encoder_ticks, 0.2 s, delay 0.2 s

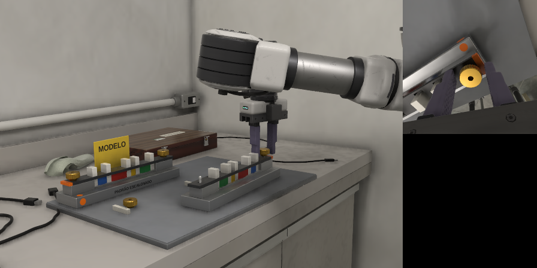R joints -58 99 85 124 -100 -89 -57, 638 -33 79, 1 0 -100, -16 -99 0, 39. Torso joints 663. Camera -52 834 317, 71 -68 -18, -69 -72 -2
1388,3172,3015,3456,914,1037,1400,39,663

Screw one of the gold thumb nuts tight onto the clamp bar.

1386,3218,3036,3458,890,1080,810,39,662
